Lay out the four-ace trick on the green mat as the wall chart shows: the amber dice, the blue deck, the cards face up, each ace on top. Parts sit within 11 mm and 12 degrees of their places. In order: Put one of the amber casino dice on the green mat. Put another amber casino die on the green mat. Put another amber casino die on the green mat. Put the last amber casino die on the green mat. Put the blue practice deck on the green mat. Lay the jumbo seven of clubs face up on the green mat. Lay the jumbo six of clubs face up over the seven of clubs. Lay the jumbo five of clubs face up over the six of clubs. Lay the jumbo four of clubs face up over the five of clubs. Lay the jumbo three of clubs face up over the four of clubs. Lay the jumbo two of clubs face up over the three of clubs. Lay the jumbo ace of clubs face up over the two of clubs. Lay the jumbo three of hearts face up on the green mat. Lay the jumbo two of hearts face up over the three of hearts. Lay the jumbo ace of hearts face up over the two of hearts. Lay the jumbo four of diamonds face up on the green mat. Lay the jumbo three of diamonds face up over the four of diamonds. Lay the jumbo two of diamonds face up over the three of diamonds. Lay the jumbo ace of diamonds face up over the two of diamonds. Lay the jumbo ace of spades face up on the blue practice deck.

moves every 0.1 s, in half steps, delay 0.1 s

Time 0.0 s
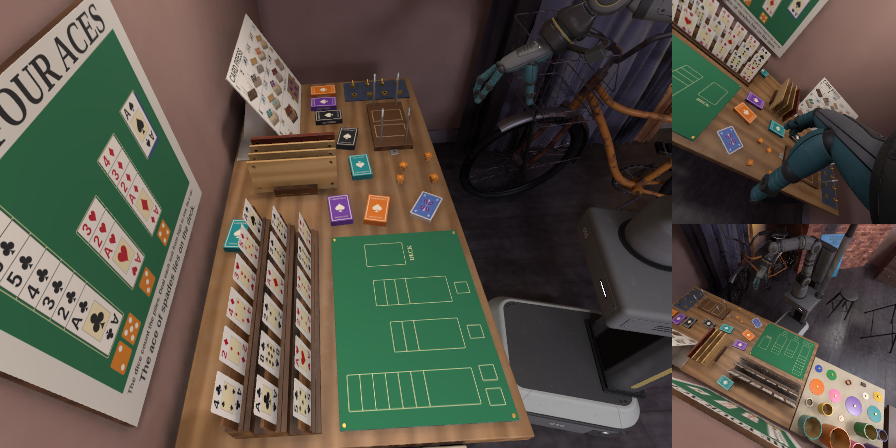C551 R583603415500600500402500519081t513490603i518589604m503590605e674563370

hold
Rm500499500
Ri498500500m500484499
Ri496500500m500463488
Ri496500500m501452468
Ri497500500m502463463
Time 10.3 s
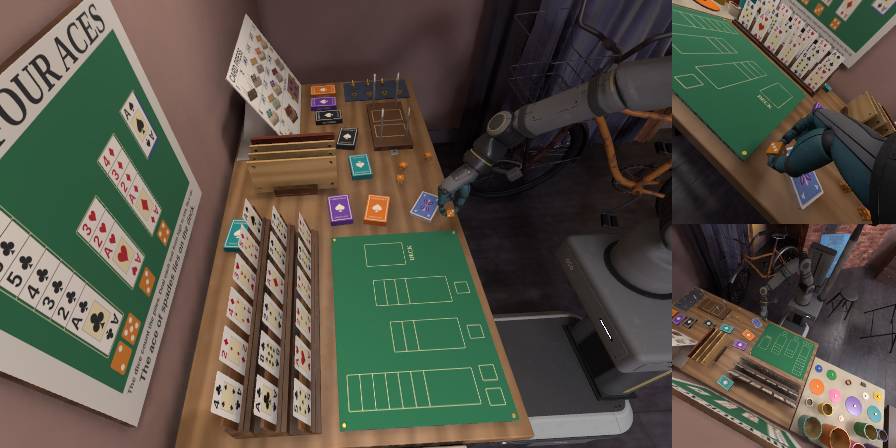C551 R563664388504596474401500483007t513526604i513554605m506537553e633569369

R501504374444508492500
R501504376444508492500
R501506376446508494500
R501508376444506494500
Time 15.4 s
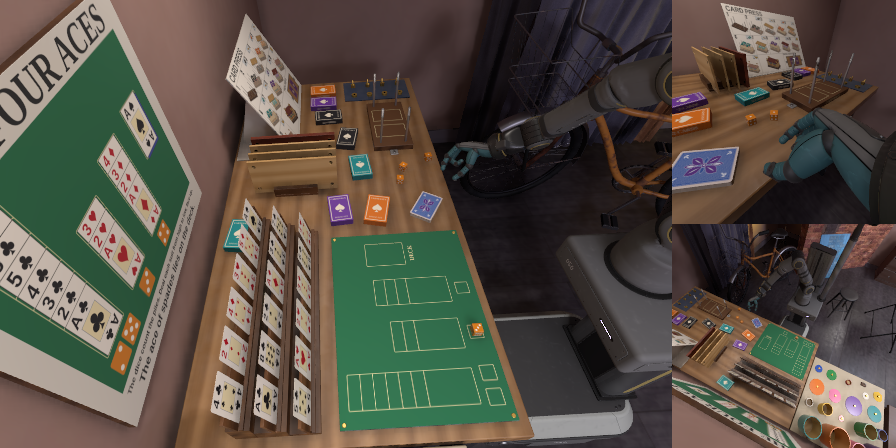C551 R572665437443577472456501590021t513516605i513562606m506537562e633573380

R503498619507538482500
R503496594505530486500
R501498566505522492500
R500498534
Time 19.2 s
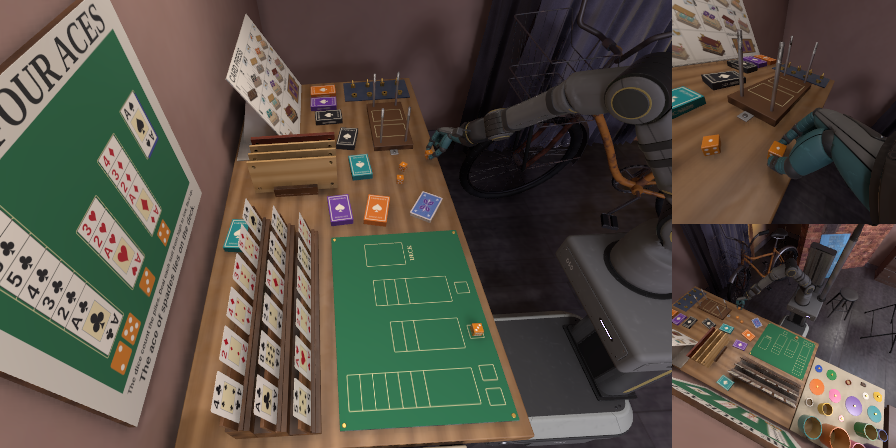C551 R564669455450586490481500598007t513526604i513553605m506537554e627578383

R493472405513462463500
R492482387517458457500
R493486375519454453500
R494490369523452454500
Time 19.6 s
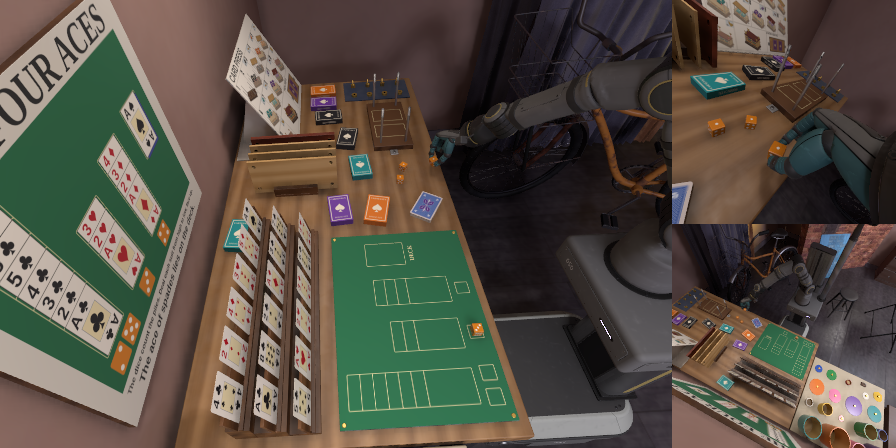C551 R563665437474596489458499591007t513526604i513553605m506538553e626573367

R496494367527452454500
R496498367531452456500
R496500365535452458500
R496500363539452463500
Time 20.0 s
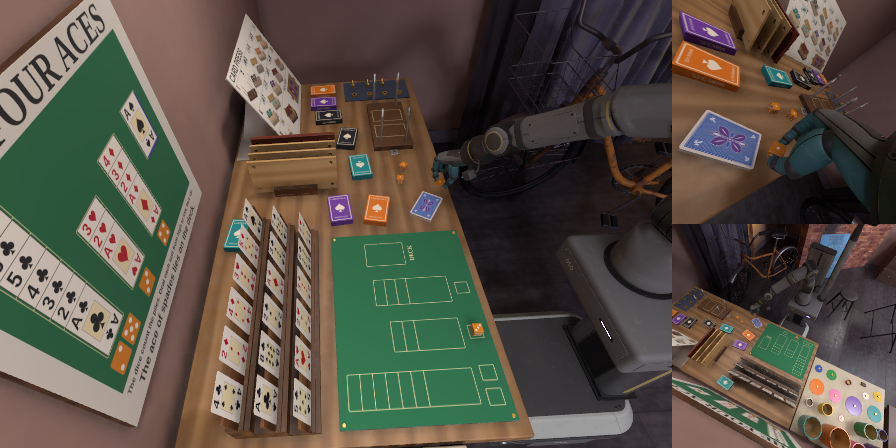C551 R563664414503600503432500573007t513526604i513553605m506538553e625572344

R496500363543452465500
R496500363544452469500
R498500363546452471500
R500502364548452475500
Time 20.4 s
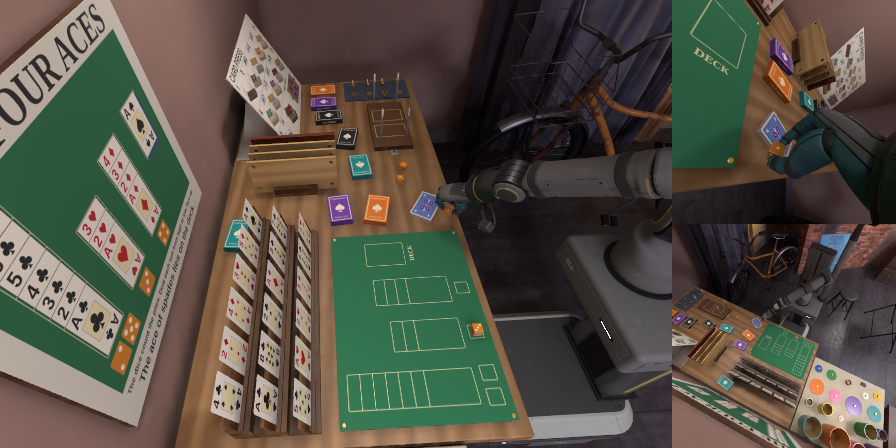C551 R563664390518593533413499549007t513526604i513553605m506538553e631581317

R502506366550452480500
R504510368551452486500
R502514368551452490500
R503518378547456493500e603612431
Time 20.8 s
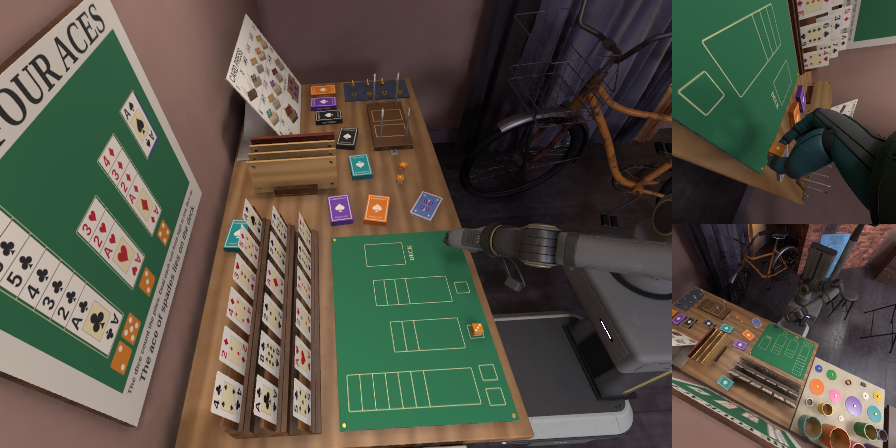C551 R563664366513574566402499520007t513526604i513553605m506538553e649598296

R504522396540462495500
R503528428530472498500
R501532460516484499500
R499530484506494498500
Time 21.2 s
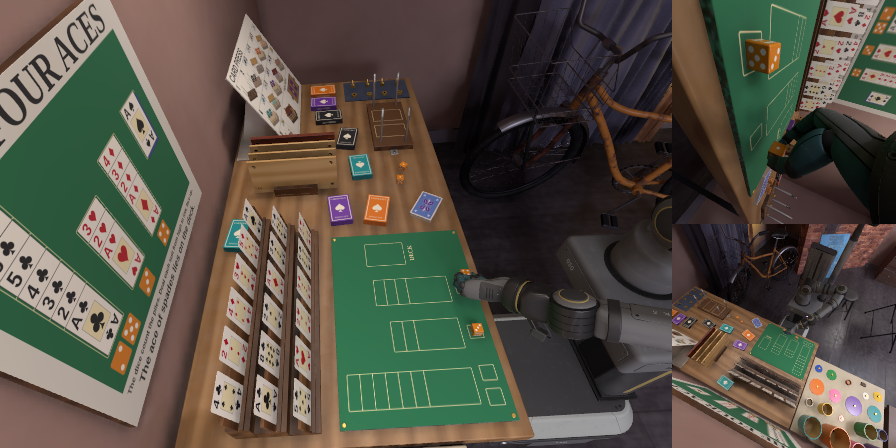C551 R563668348498556583400500497007t513526604i513553605m506538553e661614289

R498522496t500506499i501493498
R498514502t500503499i501497499
Rt500499500i500501500
hold
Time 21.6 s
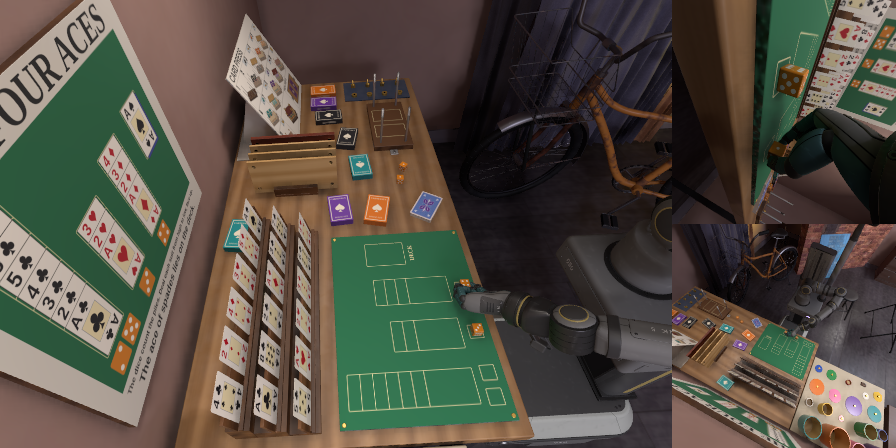C551 R563672347497554584400500496008t513525604i513553605m506538553e661616289

Rt500498500i500502500
Rt500498500i500502500
Rt500496500i500504500
Rt500497500i500504500m500499502
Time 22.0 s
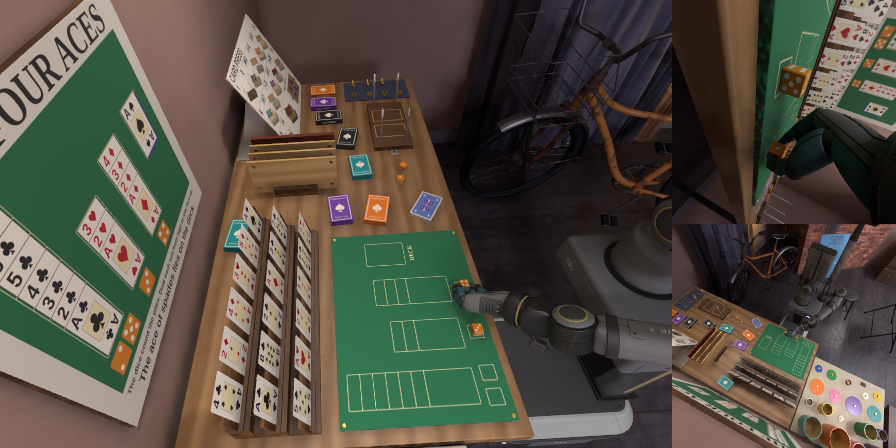C551 R563672347497555584400500496011t513523604i513556605m506538553e661616289

Rm500500505
Rt500498500i500502500m499500506
Rm499500505
Rm500500504
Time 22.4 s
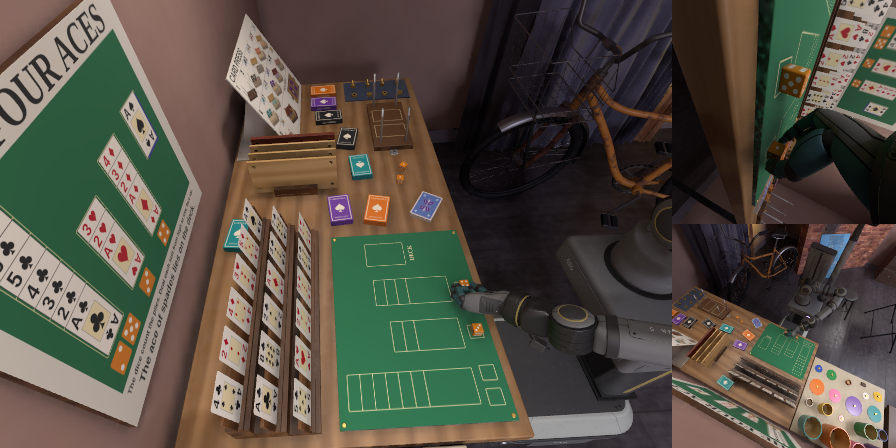C551 R563672347497555584400500496016t512520604i513559605m505537558e661616289

Rm500500502
Rm500500502
hold
hold
Rm500500501
hold
Rm500500501
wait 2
R500488500
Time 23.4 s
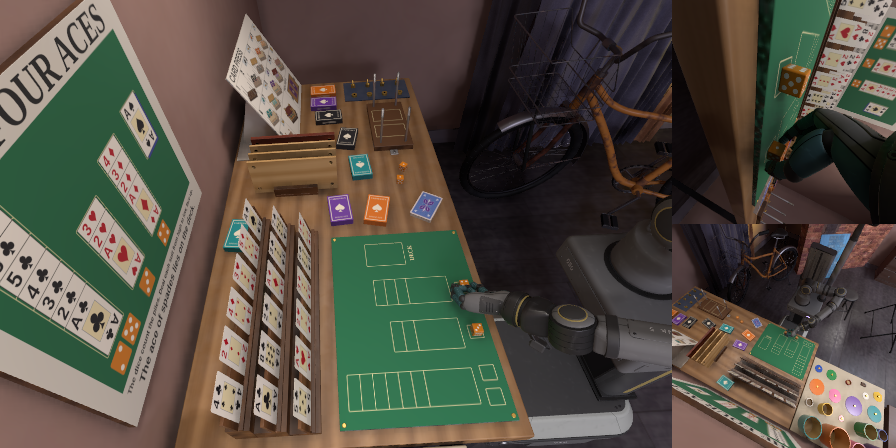C551 R563672347497555584400500496017t512519604i513560605m505537562e661616289

R498476500
R495464512
R488460531498500500500t500497501i500502500
R479466567494500500500
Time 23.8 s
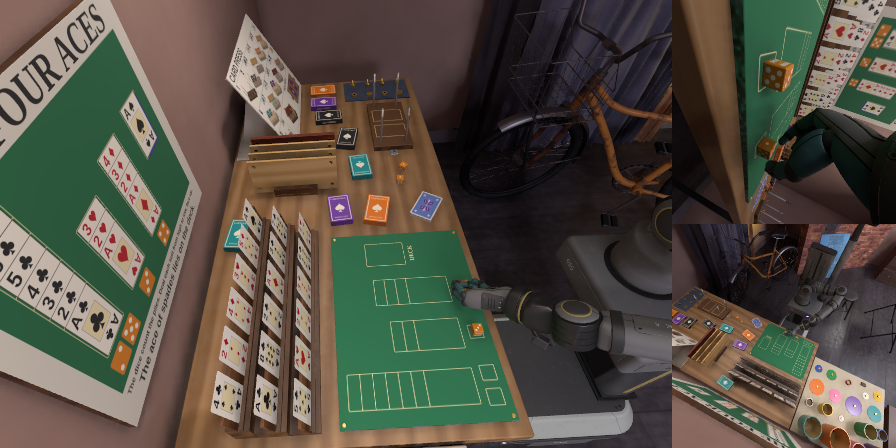C551 R563667349497555584400500496017t512519604i513560605m505537562e660612290

R469476598492500499500t500498500
R463488624490500501500
R460494633490500501500
R460496637490500501500
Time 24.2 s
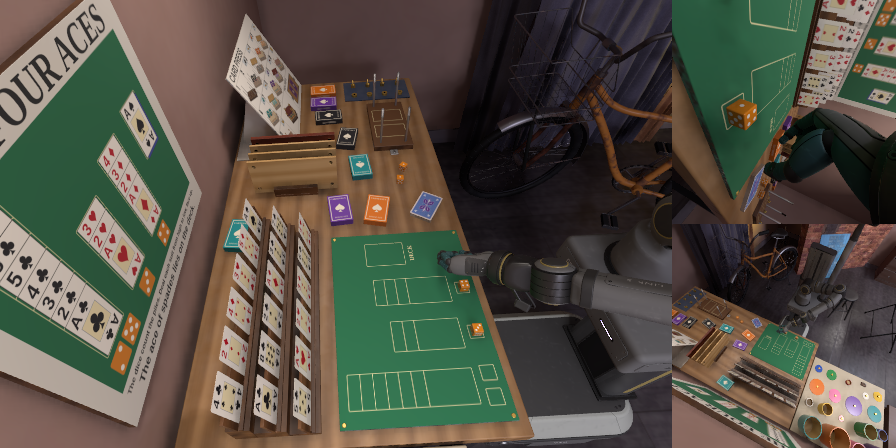C551 R556664369497560580400500497020t512517604i513562605m505537562e644600296

R460496637490498499500
R460498637490498499500
R458498637490498501500
R458496637490498501500
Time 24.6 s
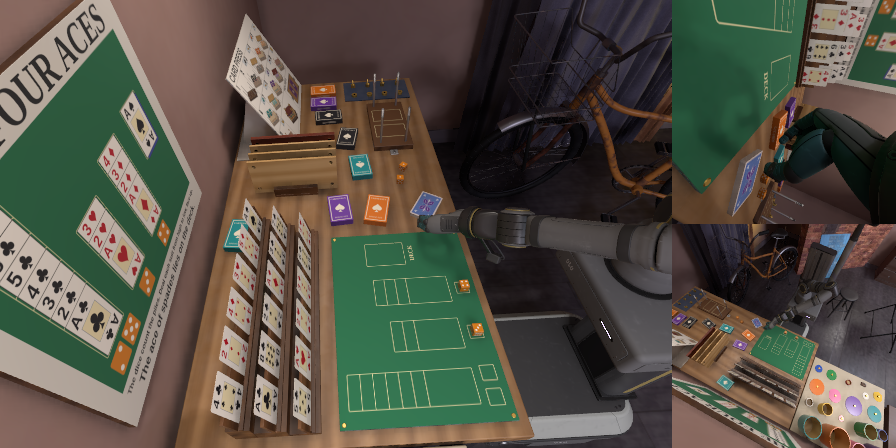C551 R549664394497564576400501496020t512517604i513562605m505537562e623588314

R458496637490500501500
R460496633490500499500
R463496624490498499500
R471494596492498501500
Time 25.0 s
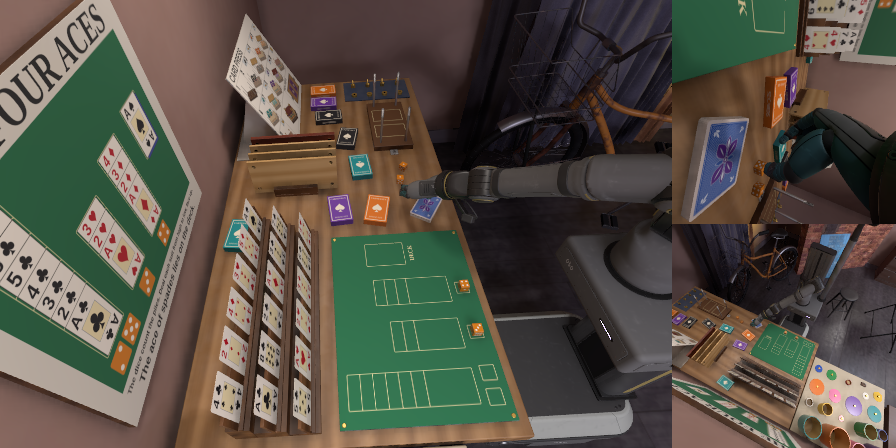C551 R542663418498569572400501496020t512517604i513562605m505537562e612583340

R479496567
R489498535
R495500516
R498500504498500500500
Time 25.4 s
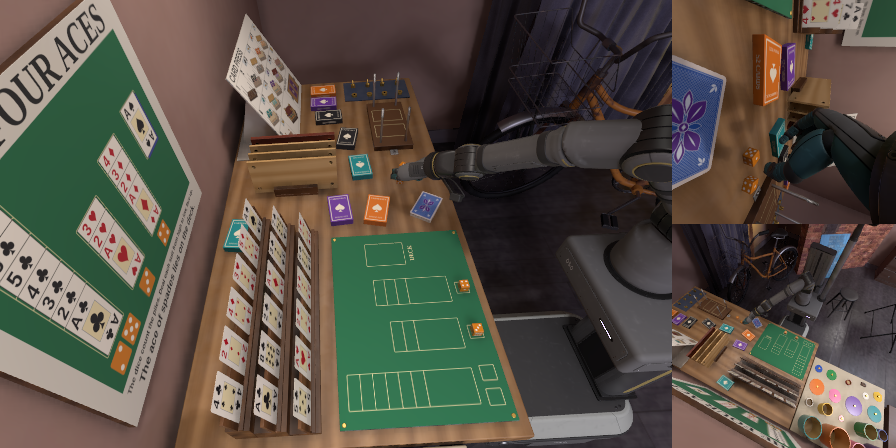C551 R540663427497570571400500496020t512517604i513562605m505537562e611582351

R498500500
hold
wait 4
R500500498
hold
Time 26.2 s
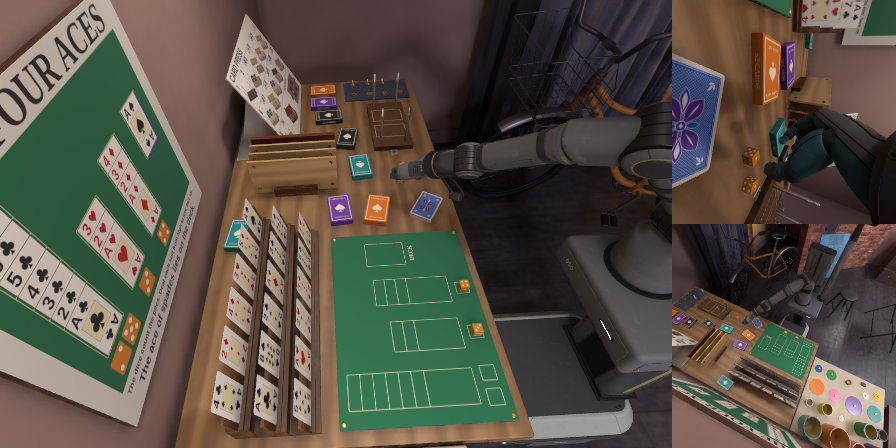C551 R539663427497571571400500496020t512517604i513562605m505537562e611582351

hold
hold
R500508506500504500500
R497518510500508500500
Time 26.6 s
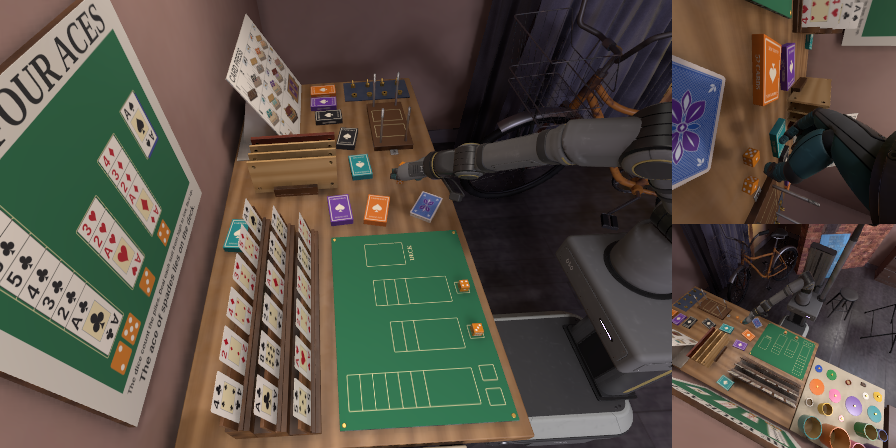C551 R539663427498571571400500496020t512517604i513562605m505537562e611582351

R497532516500514500500
R496542522500518500500
R498542524500516500500
R498536524500512500500
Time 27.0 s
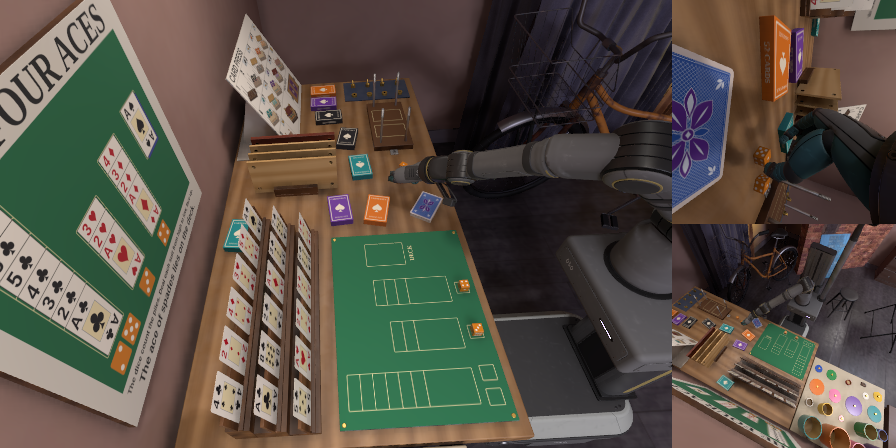C551 R539670430505571570400500506020t512517604i513562605m505537562e605590349

R501526520
R501518514
hold
hold
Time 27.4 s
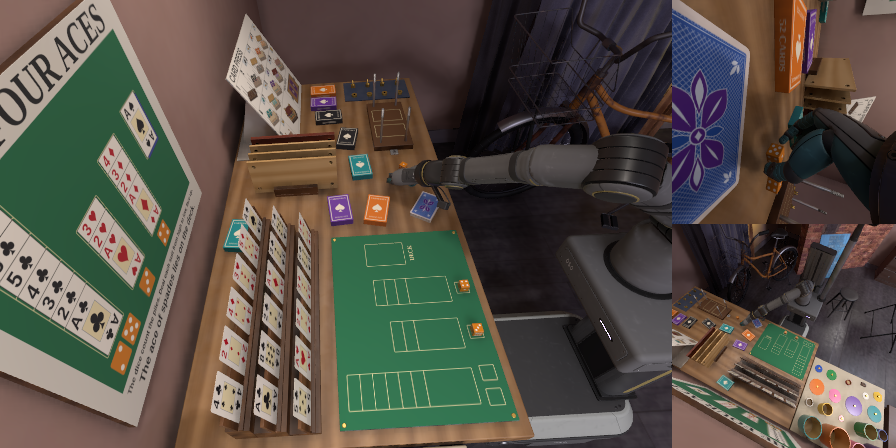C551 R539674433506571570400500509020t512517604i513562605m505537562e602593350

hold
Rt501503500i500497500
Rt501508500i500492500
Rt500512500i500488500
Rt500511500i500489500
Rt500502500i500496499
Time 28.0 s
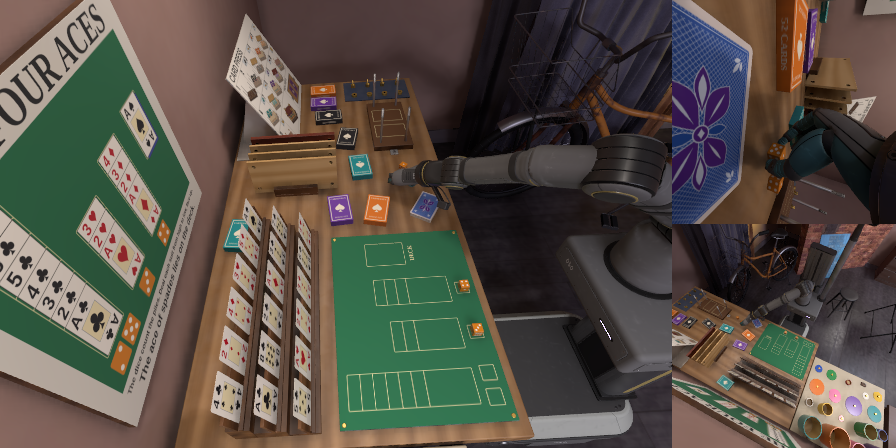C551 R539674433506571570400500509009t513525604i513554606m505537562e602593350

Rt501505498i501494497m500500498
Rt501506498i501493497m500500497
Rt501510498i501492498
Rm500500497
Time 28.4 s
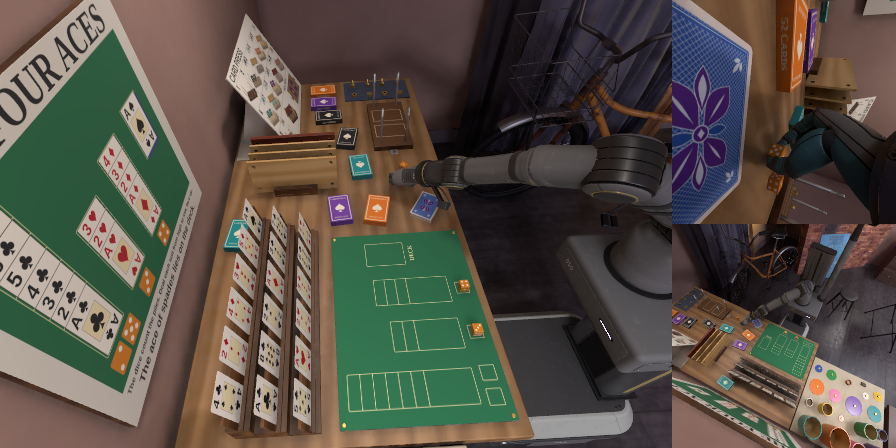C551 R539674433506571570400500509008t513525604i513552605m505537560e602593350

Rt500509498
Ri501491498m500500497
hold
R500498500
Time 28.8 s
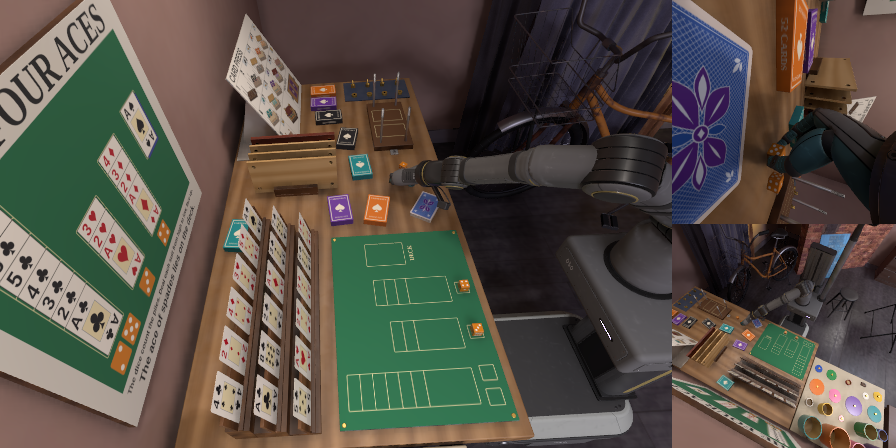C551 R539674433506571570400500509007t513526605i513553606m505537557e602593350

R500490498m500500498
R500478494498500500500
R506466474492500501500
R512460451482498503500m500500498
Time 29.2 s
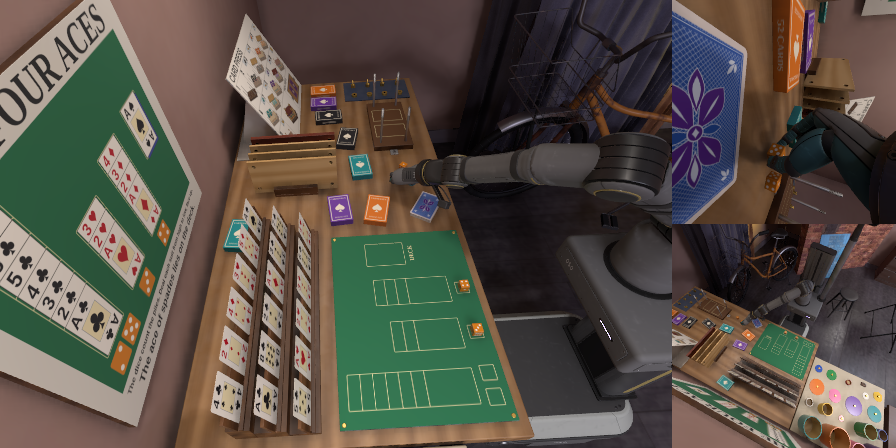C551 R539672432506571570400500509007t513526605i513553606m505537555e605590350

R518464419470498502500
R522470395460496503500
R525476378454496503500
R528480370452496502500
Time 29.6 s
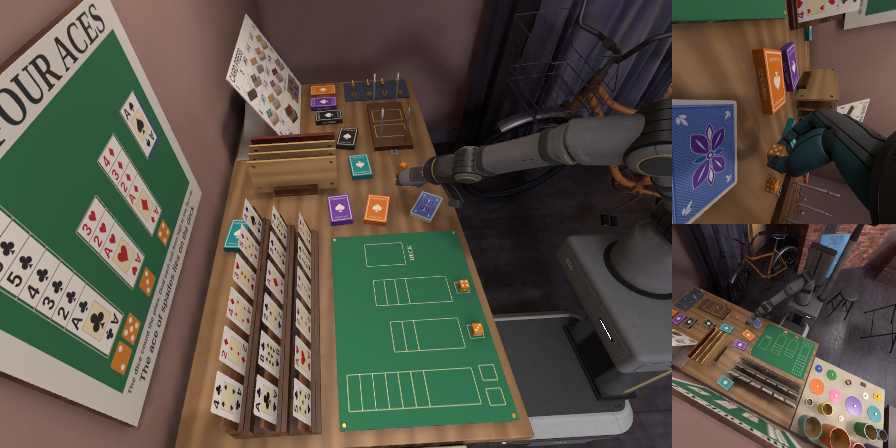C551 R543666416504584555400500507007t512526605i513553606m505537553e618576354

R528484366452496502500
R528488366450496502500
R528492366450496500500
R528496368450496500500
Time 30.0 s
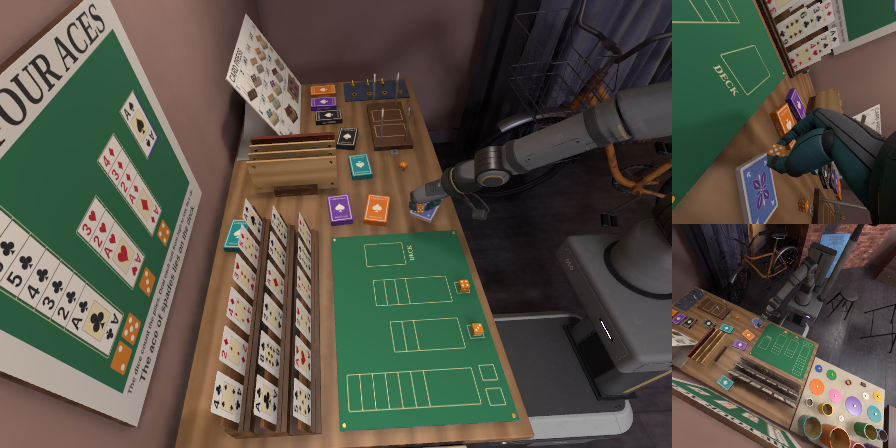C551 R548664391501596527400499505007t512526605i513553606m505537553e632568360

R528498366450494500500
R526500366450496500500
R526500366448496500500
R526502366448496500500
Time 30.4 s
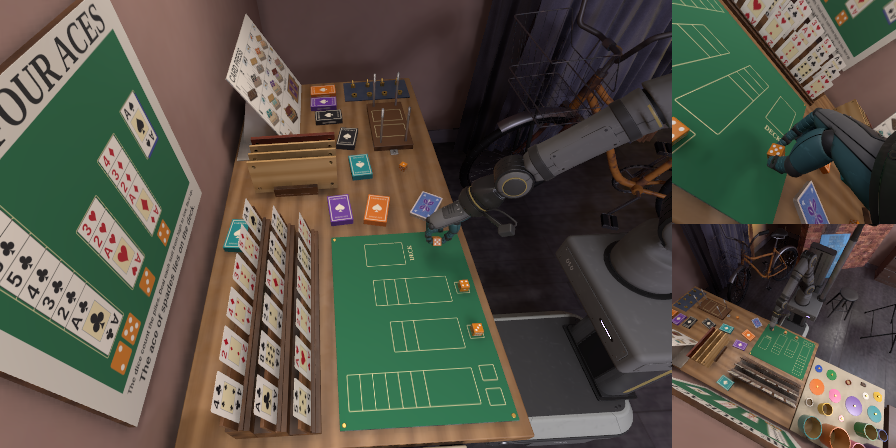C551 R553664366500600498400500502007t512526605i513553606m505537553e639566365

R526502368448496500500
R526502368448496500500
R526504368448496500500
R526506368448496500500
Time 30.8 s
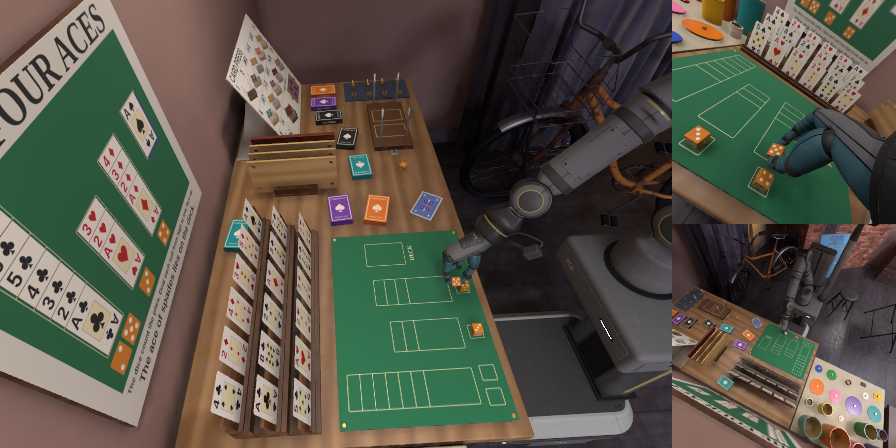C551 R558664341500594467400500500007t512526605i513553606m505537553e640570377

R526508368450496500500
R524510369450496498500
R522516385456496499500
R517520407464498499500
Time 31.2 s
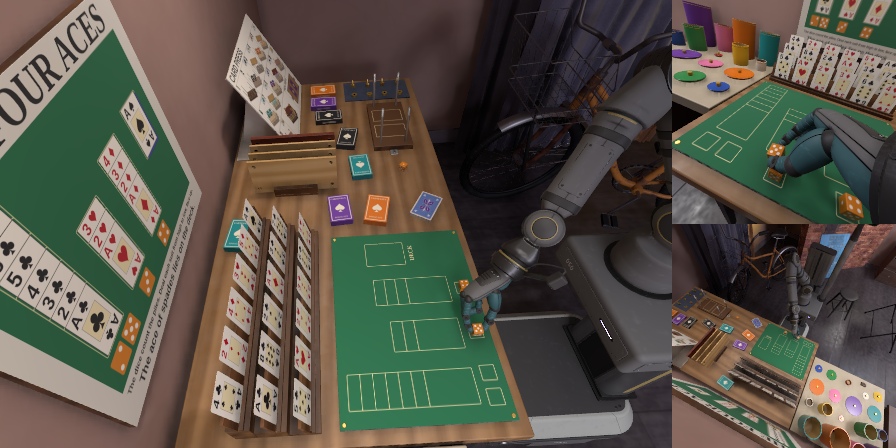C551 R563666316502580440400500497007t512526605i513553606m505537553e629585394

R512526441476498498500
R506528468486500499500
R503524488494500500500
R500518496t501506498i501493498
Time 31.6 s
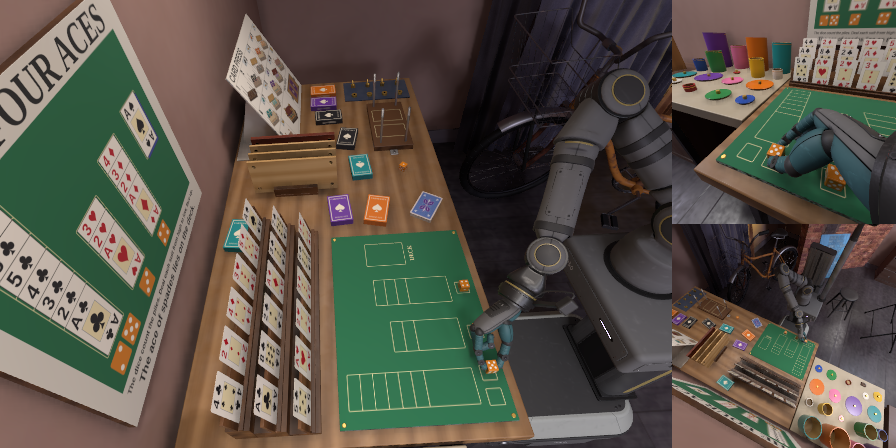C551 R565670305503571430400500496007t512526605i513553606m505537553e622599400

Rt500502499i500498499
Rt500499500i500501500
Rt499499500
Rt499498500i500502500
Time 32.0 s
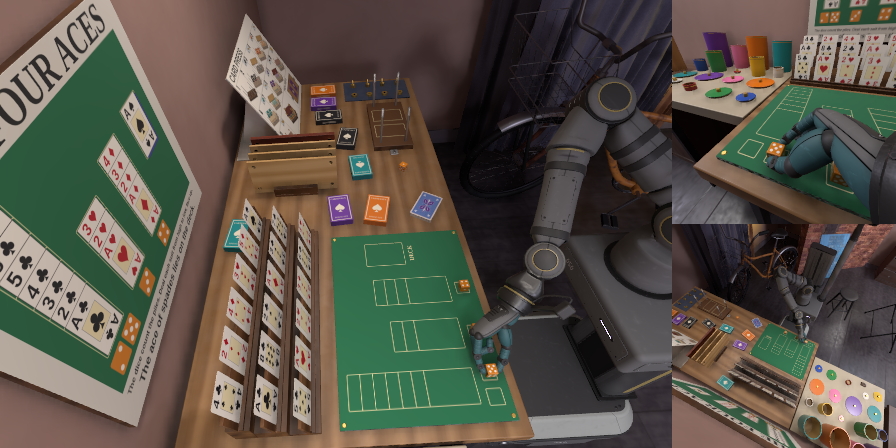C551 R565672305503571430400500496009t513524604i513554606m505537553e621600400

Rt500498500i500502500
Rt500494500i500506500m500500501
Rt500495500m500499504
Rt500497500m500500505
Rm500500505
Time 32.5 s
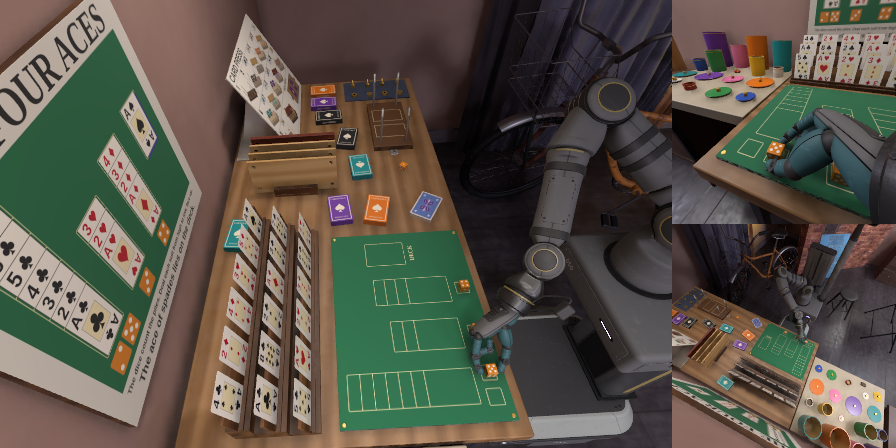C551 R565672305503571430400500496017t513519605i513559606m505537555e621600400

Rm500500505
Ri500499499m500500504
hold
hold
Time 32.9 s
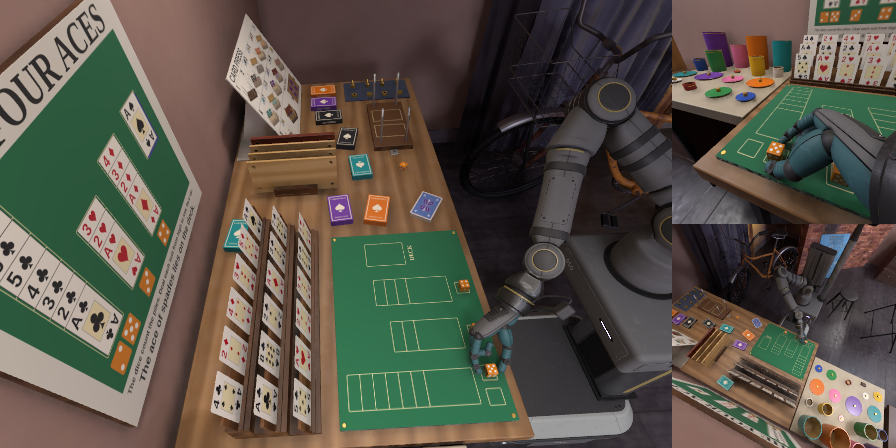C551 R565672305503571430400500496017t512519605i513559605m506537562e621600400

Rm500500501
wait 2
R500490502
R499478508
R498466526502502500500
R494462548506506500500t500498500i500503500
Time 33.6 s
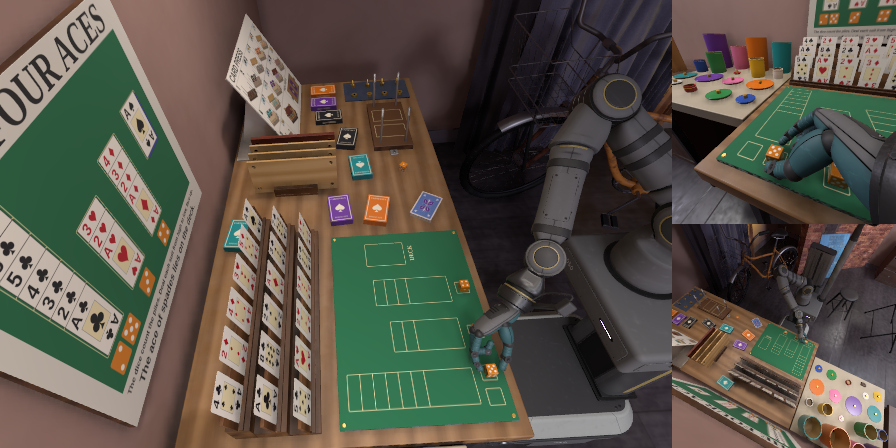C551 R565669307503571430400500496017t512519605i513559605m506537562e624596400

R492468580508510501500
R488478605512514499500t500498500
R485488623514518499500
R484494631514520499500
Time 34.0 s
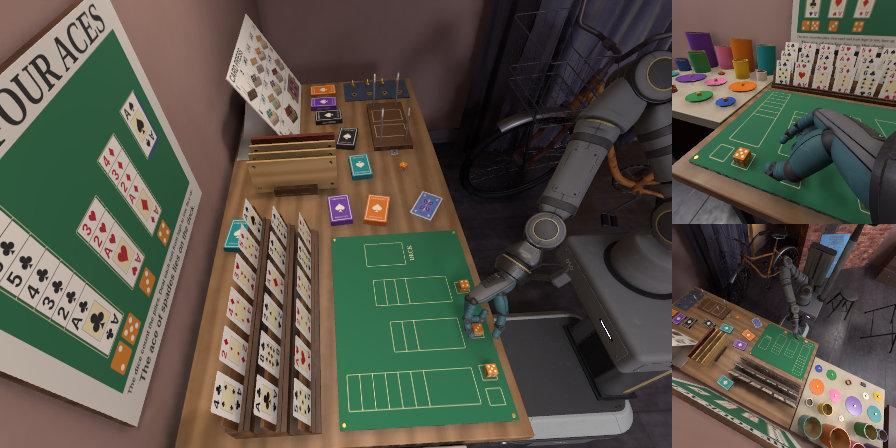C551 R563664324497576435400500505020t512517605i513562605m506537562e638586399

R484496635514520499500
R482496637516518497500
R482496635516518497500
R482496635516520497500
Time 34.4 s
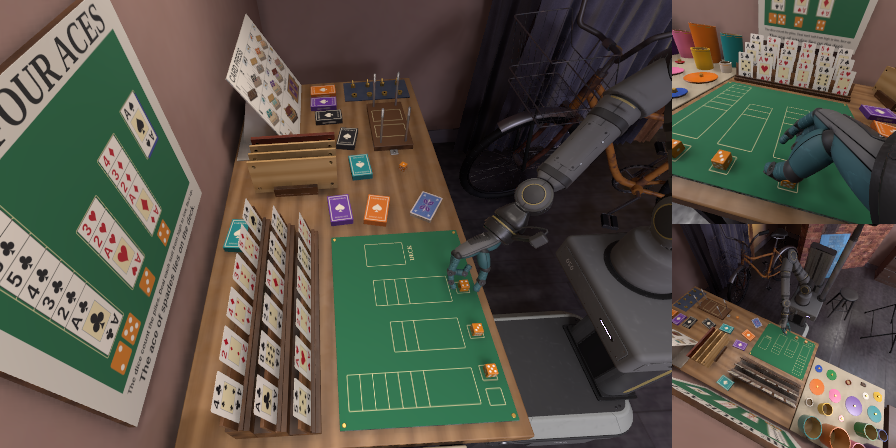C551 R560664349490582443401500517020t512517605i513562605m506537562e649580397

R482498635516520497500
R482498635516520495500
R482496635514520495500
R482496635514520495500
